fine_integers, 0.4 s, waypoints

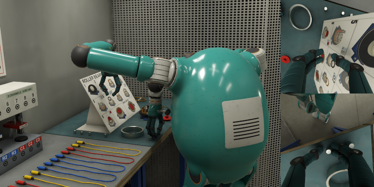R 175 196 16, 0 1 -100, -51 86 0, 19, tips 0 -19 145, 12 17 146, -12 18 146. L 414 340 179, 0 1 -100, 54 84 1, 20, tips 0 19 146, 12 -17 147, -12 -18 147. Base. Camera -1209 794 577, 91 -34 -24, -36 -93 -3
17539,19604,1635,-8231,30261,97,1932,0,-1897,14505,1152,1727,14622,-1152,1765,14645,41393,34038,17935,8838,30140,132,1967,0,1905,14576,1151,-1734,14666,-1151,-1810,14654,0,0,0

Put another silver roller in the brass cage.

17631,19601,2173,-8273,30342,146,1089,0,-1388,14531,1151,1428,14621,-1152,1275,14657,41410,34071,17977,8809,30205,151,1991,0,1901,14581,1151,-1670,14604,-1151,-1852,14648,1,2,-1
